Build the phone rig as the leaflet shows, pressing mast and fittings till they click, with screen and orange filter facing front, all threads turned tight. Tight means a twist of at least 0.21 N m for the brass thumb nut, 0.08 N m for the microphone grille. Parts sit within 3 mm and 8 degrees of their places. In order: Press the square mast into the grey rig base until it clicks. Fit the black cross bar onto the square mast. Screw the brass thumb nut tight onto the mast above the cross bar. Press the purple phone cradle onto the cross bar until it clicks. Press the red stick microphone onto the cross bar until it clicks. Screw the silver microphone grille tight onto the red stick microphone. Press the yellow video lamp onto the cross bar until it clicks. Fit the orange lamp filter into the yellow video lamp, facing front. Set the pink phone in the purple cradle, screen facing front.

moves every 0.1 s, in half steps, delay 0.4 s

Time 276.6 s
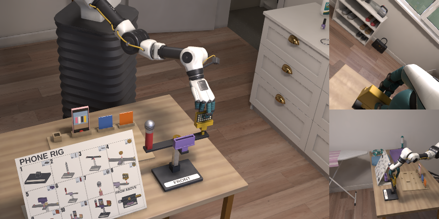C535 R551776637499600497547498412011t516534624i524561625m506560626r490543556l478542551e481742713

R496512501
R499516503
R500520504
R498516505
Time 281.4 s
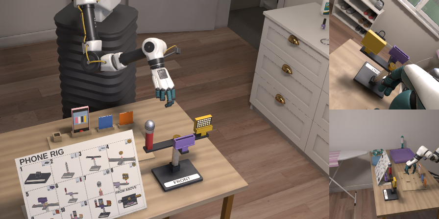C535 R513783665502600498544498410030t515524624i524569625m507569625r490541566l478539559e435772717

R422548561503504501500
R426546558501504502500
R429546556501504502500
R438546551503504501500
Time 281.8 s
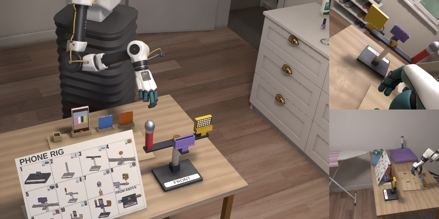C535 R497794677501600498541498409030t515524624i524569625m507569625r490541566l479539559e414775724

R456542536
R479536518
R496524506
hold
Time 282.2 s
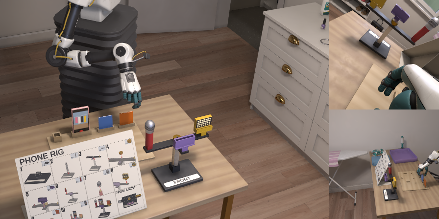C535 R480804689500600499538499408030t515524624i524569625m507569625r490541566l479539559e395774735

hold
hold
hold
hold
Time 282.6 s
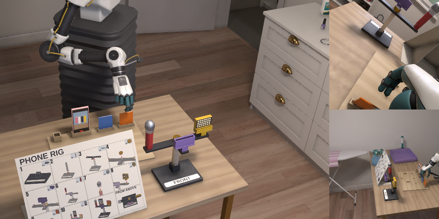C535 R474812694500600500537500407030t515524624i524569625m507569625r490541566l479539559e388773742

hold
R505498502
hold
R504498500
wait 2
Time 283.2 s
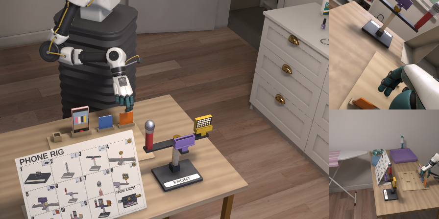C535 R474812694500600500537500407030t515524624i524569625m507569625r490541566l479539559e388773742

R501522504t500504499i500499500m500498499
R500544504t501514497i499494499m499493498r500500498l500500499
R500548504t500506499i500498500m500497499r500500499l500499500
R501540502t501515496i499493498m500492498r500500497l500500498
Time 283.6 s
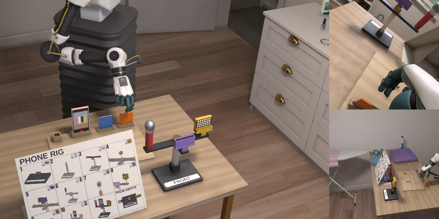C535 R474812694500600500537500407030t515524624i524569625m507569625r490541566l479539559e389773742

R503522501t499500500i500499500m500499500r500500501l500500501
R503506501t499493502i501502501m500502501
Rm500505502
hold
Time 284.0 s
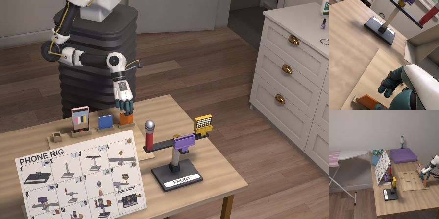C535 R474820695500600500537500407017t516533623i523565625m506565624r490541565l479539559e389774746

Rt500504500i500495500m500496500
Rt500506500m500495500
Ri500494500m500495500
Rt500504500i500495500m500495500
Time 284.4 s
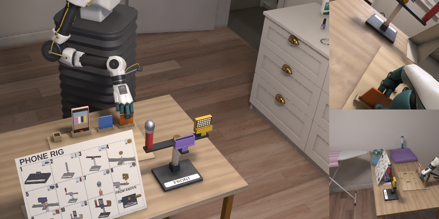C535 R474823695500600500537500407021t515529624i524566625m506565625r490541566l479539560e390775747

Rt500504500i500495500m500495500
Ri500494500m500495500
Rt500504500i500494500m500495500
Rt500504500i500494500m500495500
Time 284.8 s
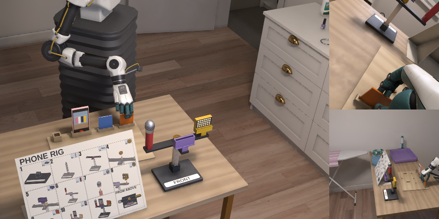C535 R474823695500600500537500407013t515533624i524561625m506561625r490541566l479539560e390775747

Rt500504500m500495500
Rt500502499i499497499m500499499
Rt501508497i498496498m500498498r500500498l500500498
Rt501513495i498494497m499496497r500500497
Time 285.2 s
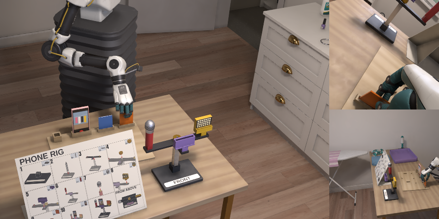C535 R474823695500600500537500407003t515537624i524555626m506555625r490541566l479539560e390775747

R503494501l501500497
R504474500t501513496i499493498m499495498r500500497
R509452495r500500497l501501497
R526436479t502512496i498493497
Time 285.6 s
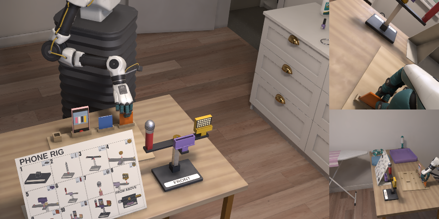C535 R474823695500600500537500407000t515538624i524552626m507553625r490541566l479539559e390775747

R545430462m500494497r500500497l500500498
R558434450501498502500l500500498
R563442446r500500497l500500498
R564448444
